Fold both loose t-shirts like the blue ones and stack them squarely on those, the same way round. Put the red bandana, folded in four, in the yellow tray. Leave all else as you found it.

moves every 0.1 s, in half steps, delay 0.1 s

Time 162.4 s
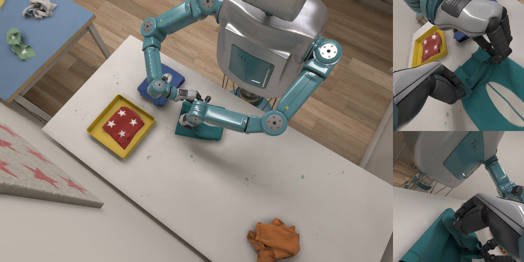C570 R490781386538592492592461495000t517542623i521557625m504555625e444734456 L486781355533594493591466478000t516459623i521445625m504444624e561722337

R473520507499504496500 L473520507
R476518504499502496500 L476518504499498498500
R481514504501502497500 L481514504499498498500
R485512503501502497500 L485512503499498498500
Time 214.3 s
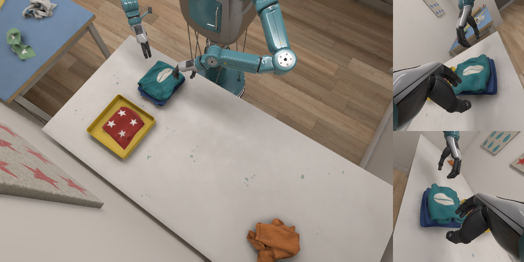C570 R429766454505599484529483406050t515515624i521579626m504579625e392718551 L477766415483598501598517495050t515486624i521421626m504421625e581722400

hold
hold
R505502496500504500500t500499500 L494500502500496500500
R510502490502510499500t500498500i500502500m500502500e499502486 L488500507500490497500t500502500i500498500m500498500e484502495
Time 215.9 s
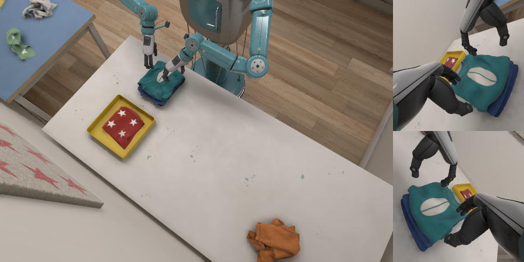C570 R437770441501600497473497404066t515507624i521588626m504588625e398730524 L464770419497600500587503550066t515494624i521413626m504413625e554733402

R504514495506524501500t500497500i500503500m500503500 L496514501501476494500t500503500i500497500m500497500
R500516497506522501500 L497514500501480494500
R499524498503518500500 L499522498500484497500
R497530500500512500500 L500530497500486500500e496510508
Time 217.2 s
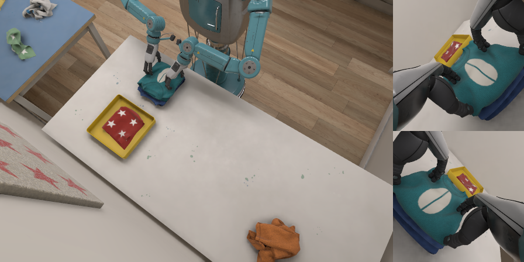C570 R436782441500600500452500412072t515504624i521590626m504591625e403737521 L464782419500600500573500568071t515496624i521410626m504410625e550739406

R500504500 L500506500
R500508500 L500508500
R500508500 L500508500
R502506499t500497500i500502500m500502500 L499506498t500502500i500498501m500498500
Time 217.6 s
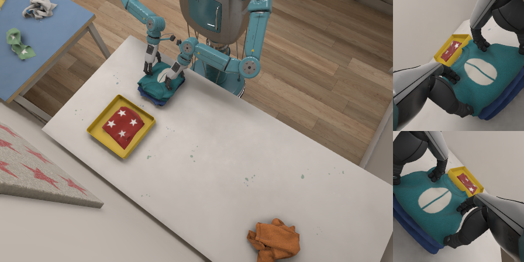C570 R436783441500600500452500412072t515504624i521590626m504591625e403737521 L464783419500600500573500568072t515497624i521410625m504410625e550739407

R500504497t500496500i500503499m500503500 L496504498t500504500i500496501m500497500
R496504495 L495504496t501503500i500497501
R495502494t501494500i500506499m501505500 L494502495t501506500i500494500m500494500
R495502494t501496500i499505500 L495502494m500494500
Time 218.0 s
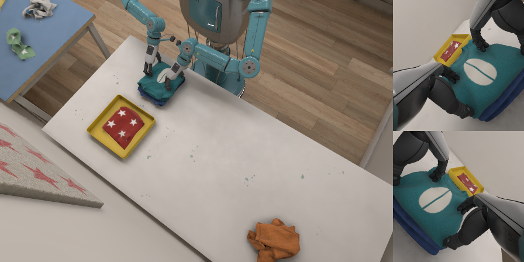C570 R436783440500600500452500412080t515499624i521594625m504594625e403737521 L463783418500600500573500568079t515501624i521406626m504407625e550740407

R497502492t501493500i499508500m501508500 L495502494t501507500i500492499m500491500
R498500494t501496500m500505500 L495502494t500506500i500493499
R496500495t501493499i500507499m500509499 L494502495t500507499i500492499m500491499
R495502494i500505499m500507499 L495500496t500505499i500494499m500493499
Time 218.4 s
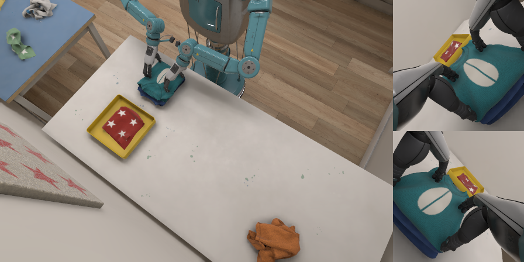C570 R435783439500600500452500412094t515492624i520602625m505600625e403737520 L462784417500600500573500568096t515509624i521397625m504398625e549739407

Rm500506500 L498500497
R499500498i501501500 Lt500501500i500501501m500498500
Lt500492503i500508503m500505501
Rt500501500i501497501m499500500 Lt500484504i500512503m500508501
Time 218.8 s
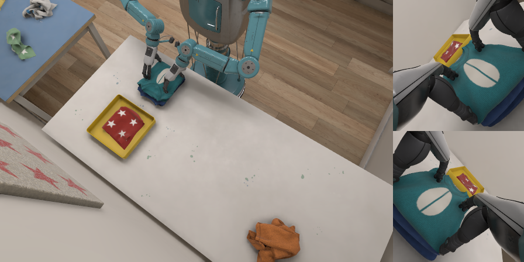C570 R435783439500600500452500412096t516488623i521605624m505606625e403737520 L462783417500600500573500568096t515510624i521397625m504395625e549739407

Rt500502500i500496501m499498500 Lt500482504i500513503m500508501
Rt500502501 Li500510501m500506500
Rt500502501m500497500 Lt500495501i500505500
Rt500503501i500499501 Lt500499500
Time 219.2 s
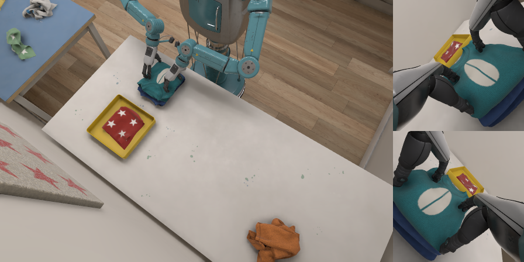C570 R435783439500600500452500412096t515490624i521602625m504604625e403737520 L462783417500600500573500568075t515495627i521408627m504403625e549739407

Ri500499501m500497500 Lt500503499i500499499
Lt500505499i500498499m500499500
Rt500502500i500498500 Lt500505499
Rt500501500i499500500 Lm500500501
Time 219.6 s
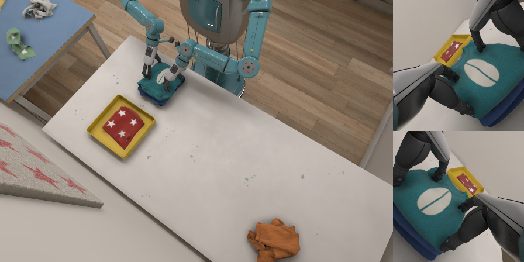C570 R435783439500600500452500412093t515493624i521601626m504602625e403737520 L462783417500600500573500568080t514500626i521406626m504402625e549739407

R500490500i500500499 L500492500t501503499i500498500m500500501
R498478501i500499500m500498501 L500478500t501504499i500496500m500499500
R497462502m500499500 L502462499t501505499i500495500m500498500
R497452502t500502500i500498500m500498500 L503454498t500503499i500498499m500500499
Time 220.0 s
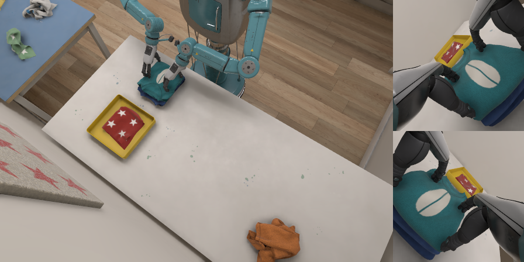C570 R435779439500600500452500412092t515493624i521600625m504600625e402736520 L462779417500600500573500568087t515504625i521402626m504401626e548738406

R495456504500490500500t500506501i500497501 L506454495498510501500t500498500i500503500e509472483
R492462506498478501500t500502500i500499500 L510462493500524503500t500491501i500507501m500503500
R492468509496470501500t500501500m500499500 L512468493498530504500t500499500i500501500m500501500
R493472513496468501500t500505501i500497500m500497500 L514472495498530504500t500498500i500502500m500502500
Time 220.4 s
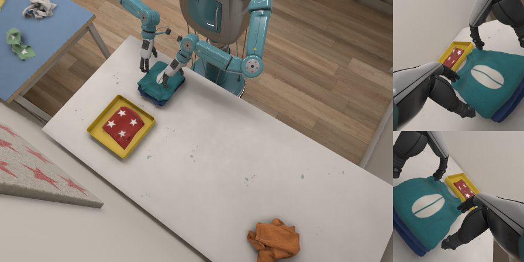C570 R433771440500600498464498407087t515497625i521598626m504599625e399731523 L464771416498600500582502557080t515500625i521406626m504403625e553732402

R489474516497468500500t500502500i500498500m500496500 L515474493498530504500t500504499i500498499
R488478517497470500500t500502500i501500500m500499500 L518476494500532503500t500501500i500499500
R488480517496470501500t500505500i500498500m500498500 L521480491500532503500t500495500i500503500m500503500
R487482520496470501500t500501499m500496500 L524484492500530503500t500498500m500504500
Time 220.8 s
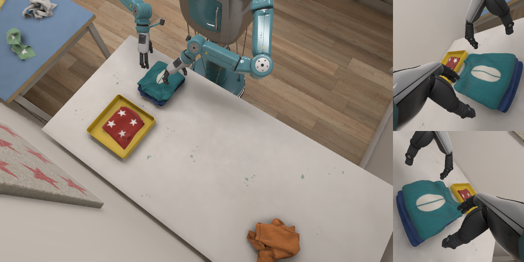C570 R431766443500600495486495401081t515500625i521596626m504596625e395726531 L468766414496600499593504537081t515501625i521405626m504405625e561728400

R484486522497470500500t500502499i500497499m500495500e484468545 L527486492498530504500t500498499m500504500
R484490525497470500500t500501499i500497499m500495500 L527488492498530504500t500502500i500499500m500501500
R484492525497470500500i500497500 L527492492500530503500t500496500i500503500m500502500
R485496524497472500500t500505500 L527496492500526503500t500497500m500503500
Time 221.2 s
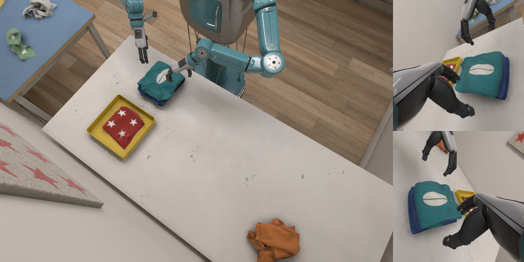C570 R428763448501600493509493401073t516503624i521592625m504590625e392720541 L473763413493600499599507516076t515499625i521408626m504408625e571723399

R487498520497480500500t500501500i500498500m500499500 L522498493500520503500
R491500514497486500500i500498500 L516498495501516502500t500501500i501500500m500501500
R494500509499492498500 L510500497t500495500i500504500m500503500
L503500498500502500500t500501500i500499500m500501500
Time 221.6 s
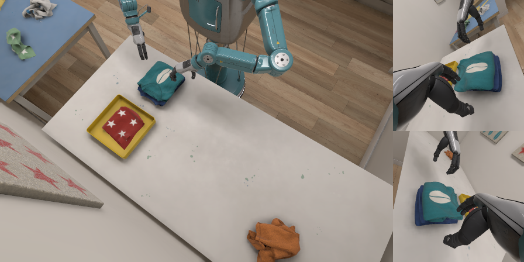C570 R426763452502600491520491403070t516505624i521589625m504590625e391717546 L477763412491600500600509504070t515496625i521411626m504411625e576721399

Lt500494500i500503500m500502500
Lt500501500i500498500m500499500
hold
B501502500
B502508501
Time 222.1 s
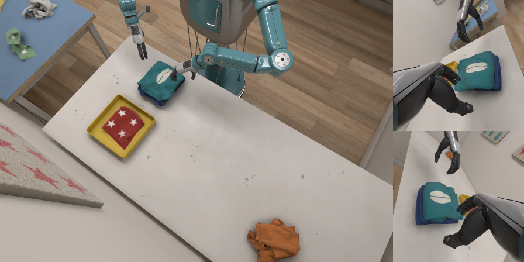C570 R426763452502600491520491403070t516504624i521589626m504590625e391717546 L477763411491600500600509504068t515495625i521411626m504411625e577721399

B504515501
B505521501
B506527502
B508534502
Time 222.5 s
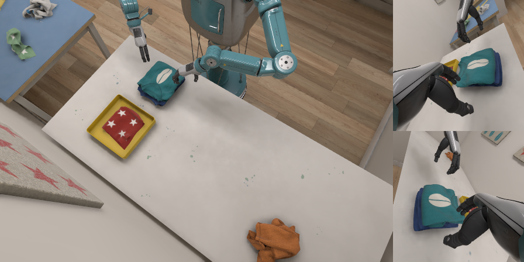C570 R431763446502600491521491403070t516504624i521589626m504590625e397717539 L482763406491600500600509504069t515495625i521411626m504411625e583721392

B509539503
B510544503
B511549503
B513554503
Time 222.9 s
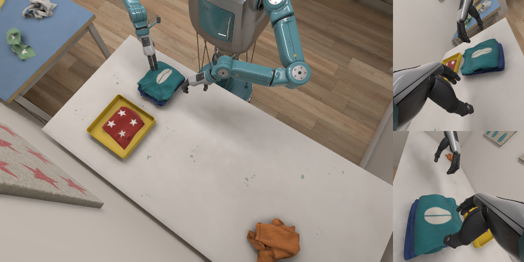C570 R443763431502600491522491403070t516504624i521589626m504590625e409717522 L495763391491600500599509505069t515495625i521411626m504411625e596721378

B514558504
B514561504
B515564504
L501500502 B515566505
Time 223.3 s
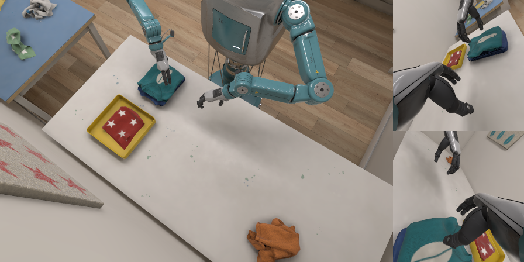C570 R461763409502600491523491403070t516504624i521589626m504590625e427717500 L513763370491600500599509506069t515495625i521411626m504411625e616721357

B516568505
B516569505
B516570505
B516570505
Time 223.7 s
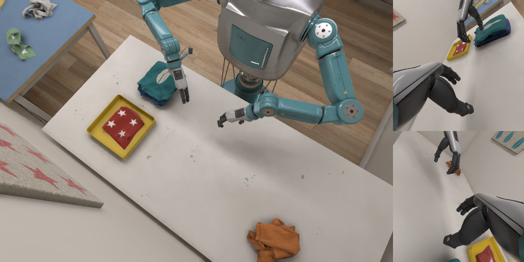C570 R483763384503600491524491403070t516504624i521589626m504590625e447717474 L535763346491600499599509508069t515495625i521411626m504411625e638721335

B516569504
B516568504
B515566504
B515563504
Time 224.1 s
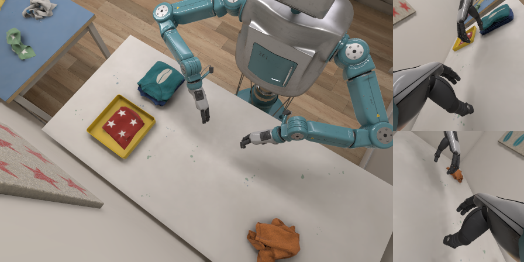C570 R505763360503600491525491404070t516504624i521589626m504590625e468717450 L558763323491600499599509509069t515495625i521411626m504411625e661721313

B514560504
B513556504
B512552504
B511548503
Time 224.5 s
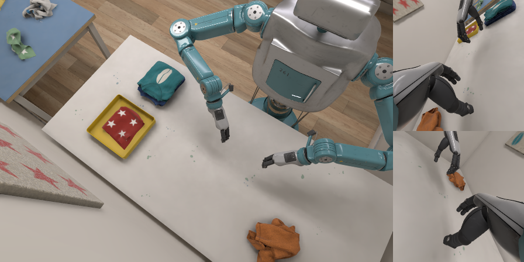C570 R524763339503600491527491404070t516504624i521589626m504590625e485717429 L577763303491600499599509510069t515495625i521411626m504411625e680721295

B510543503
B509538503
B508532502
B506526501
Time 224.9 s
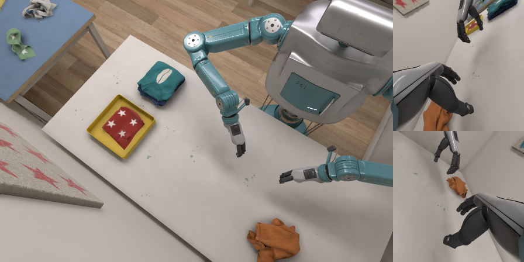C570 R537763325503600491528491404070t516504624i521589626m504590625e497717415 L591763289491600499599509511069t515495625i521411626m504411625e693721282

B504519501
B503513501
B502506501
hold
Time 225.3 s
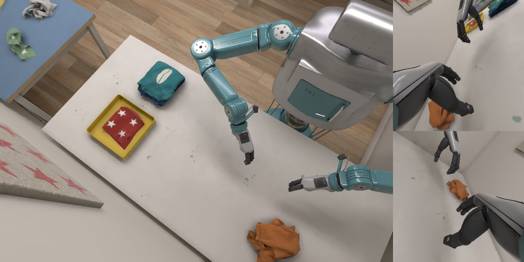C570 R543763319503600491528491404070t516504624i521589626m504590625e501717410 L597763283491600499599509512069t515495625i521411626m504411625e697721278

hold
hold
hold
Lt500502500i500499500
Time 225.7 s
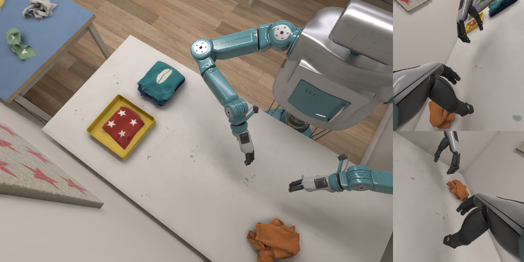C570 R543763319503600491528491404070t516504624i521589626m504590625e501717411 L597763283491600499599509512069t515495625i521411626m504411625e697721278

L494500494t500499500i500500499m500501500
L490502488498498501500t500495500i500503500m500502500
L483502478498494504500t500498500i500502500
L479504471498492504500t500497500i500503500m500502500
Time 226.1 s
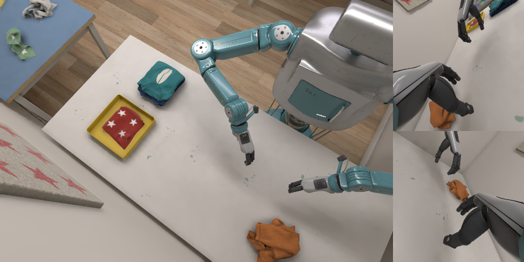C570 R543763319503600491528491404070t516504624i521589626m504590625e501717411 L596763281491600498599509513066t515493625i521412625m504412625e696722278

L472504464498492504500t500500499m500502500
L466504458496492505500m500501500
L463504455496490505500t500494500i500505500m500503500
L463504455496490505500t500496500m500505500
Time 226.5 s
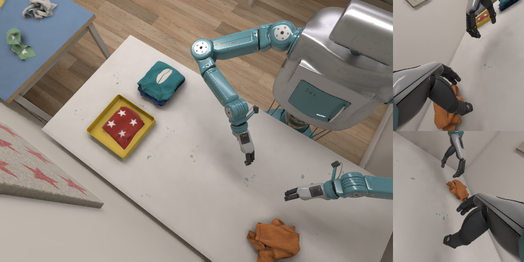C570 R543763319503600491528491404070t516504624i521589626m504590625e501717411 L589764273488599496597513518063t515492624i521414625m504414625e690723277

L463504455494490506500t500495500i500503500m500502500
L463504455494490506500t500492500i500505500m500503500
L463506455496490505500t499500500i500501500m500501500
L463504455496490505500t500496500i500504500m500503500
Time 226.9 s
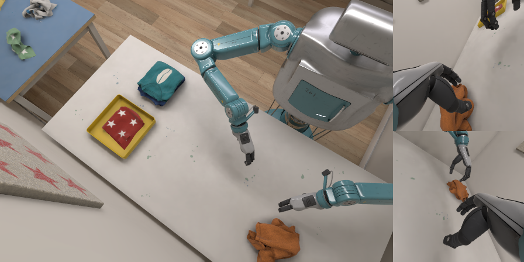C570 R543763319503600491528491404070t516504624i521589626m504590625e501717411 L581765263485599492595517525050t516485624i521420625m504418625e683725277

L463504455494490506500t500499500i500502500
L463504455494490506500t500499500i500501500m500501500
L463506455494490506500t500494500i500504500m500503500e461500499
L463506455496490505500t500496500i500505500m500505500
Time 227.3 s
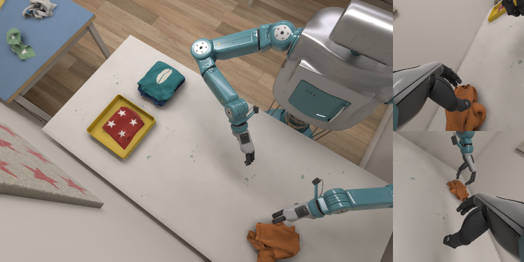C570 R543763319503600491528491404070t516504624i521589626m504590625e501717411 L573766253482598488593521531047t515484624i521422625m504420625e675726277

L463506455496490505500m500505500
L463504455494490506500t500497500i500504500m500505500
L463504455494490506500t500499500i500501500m500501500
L464504456496490505500t500495499i500503499m500501499
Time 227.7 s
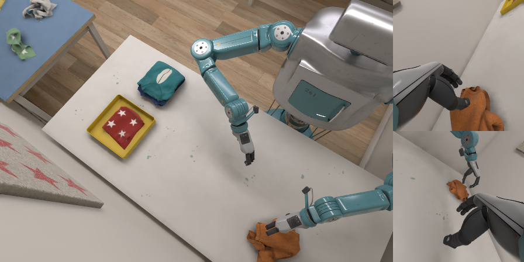C570 R543763319503600491528491404070t516504624i521589626m504590625e501717411 L565767243479597484589525537037t515479624i521428625m504426625e666727277

L469504463496492505500t500498500i500502500m500504500
L473504470495494503500t500497500i500502500m500502500
L480502477497494502500t500500501i500500501
L486500483t500499500m500501500
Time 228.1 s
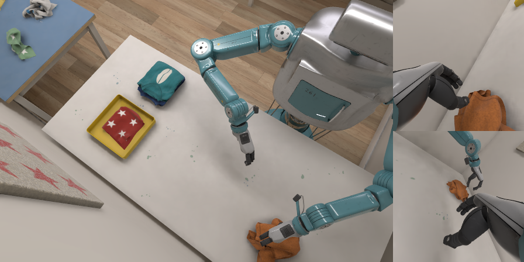C570 R543763319503600491528491404070t516504624i521589626m504590625e501717411 L559768235478596480586529541032t516476624i521430625m504428625e658726279

L493500490498498501500t500493498i500505499m500503499
Lt500498500i500502500m499500500
L500502500t499501500m500501500
hold
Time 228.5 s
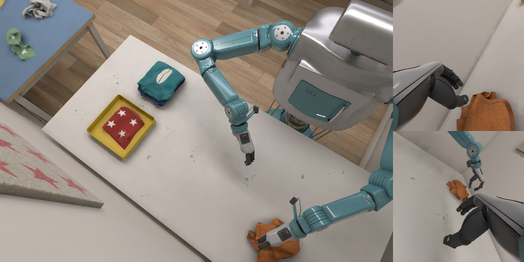C570 R543763319503600491528491404070t516504624i521589626m504590625e501717411 L557768234477595479586529542026t516473624i521432625m504430625e657726279

Li500499500
Lt500501500
L502500499500498500500
L505502497502496499500
L507506493504494499500t500501500i500499500
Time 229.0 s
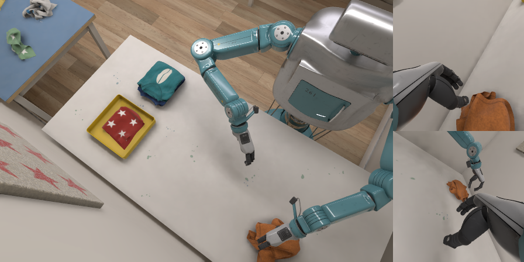C570 R543763319503600491528491404070t516504624i521589626m504590625e501717411 L558768234478595479585529543030t515475624i521431625m504430625e657726279

L511510491508490497500
L512516490508486495500t500501500m500499500
L511520488507486496500
L511526491507486496500t500501500i500499500
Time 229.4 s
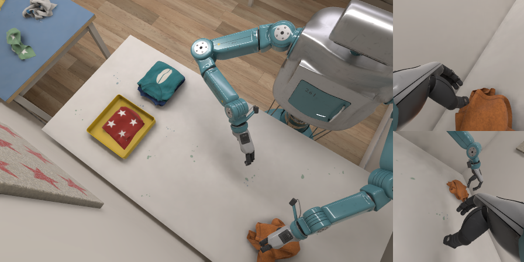C570 R543763319503600491528491404070t516504624i521589626m504590625e501717411 L560771232482597483582525551031t515476624i521430625m504430625e656727280

L511528491508486495500
L507528493508486495500t500501500m500499500
L507530493508486495500
L506532494507488496500
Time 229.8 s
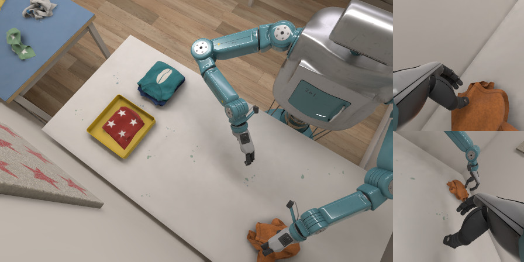C570 R543763319503600491528491404070t516504624i521589626m504590625e501717411 L562777230487598487577519561033t515477624i521429625m504429625e653728281

L505532497505488497500
L505530497503490498500
L504526499502494499500
L503520501502496499500
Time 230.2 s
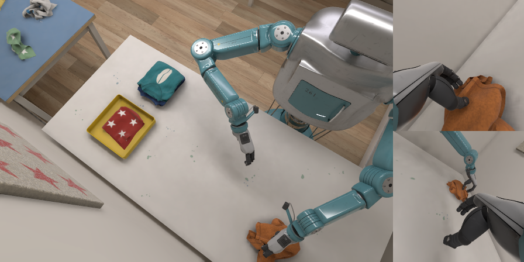C570 R543763319503600491528491404070t516504624i521589626m504590625e501717411 L564783229490599490573515567033t515477624i521429625m504429625e651730283

L500516500502496499500
L500510500
hold
hold
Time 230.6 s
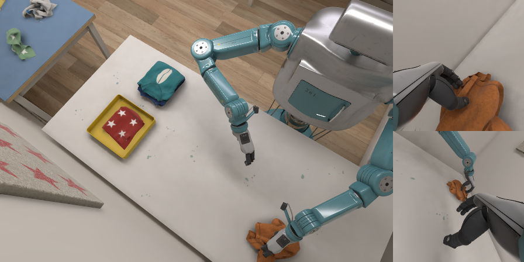C570 R543763319503600491528491404070t516504624i521589626m504590625e501717411 L564786229490599490571514569033t515477624i521429625m504429625e650731284

hold
Lt501501500
L502502499t501500500i500501500m500501500
L505502497m499500500
L508502497t500493499i500505499m500502500
L507502500t501486497i500509498m500504499
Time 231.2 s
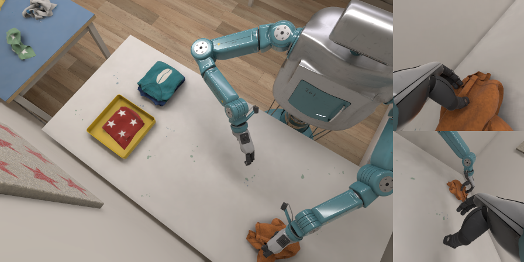C570 R543763319503600491528491404070t516504624i521589626m504590625e501717411 L565786229490599490571514569032t515477624i521430625m504429625e651731283

L506502501t501481495i500512497m500506498
L506502501t501485496i500510498m500506499
L506500501t501490497i500507498m500505499
L505500504t500494499i500505499m500504500
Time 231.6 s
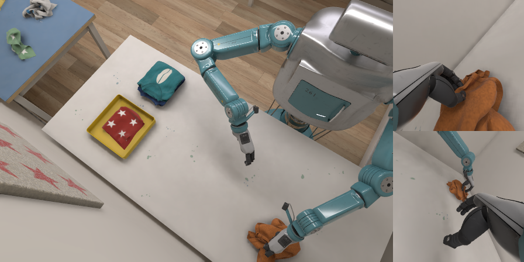C570 R543763319503600491528491404070t516504624i521589626m504590625e501717411 L566787229490599490571514569005t517459620i521442623m504435624e652732283

L505500504t500495499i500505499m500504500
L504502502t500494499i499506499m500504500
L506502501t500493498i499507498m500504499
L506502501t500492498i499508498m500504499e508496495
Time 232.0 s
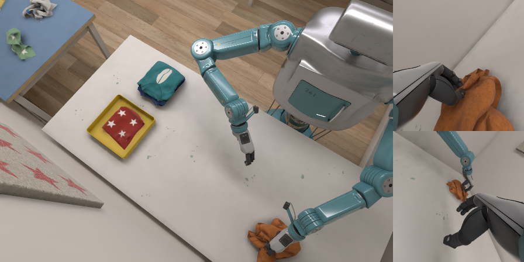C570 R543763319503600491528491404070t516504624i521589626m504590625e501717411 L567787230490599490571514569002t516458621i521443624m504439624e654732283

L507502503t501491497i500509497m500504499
L505500504
Lt501490496i500510496m500504499
hold
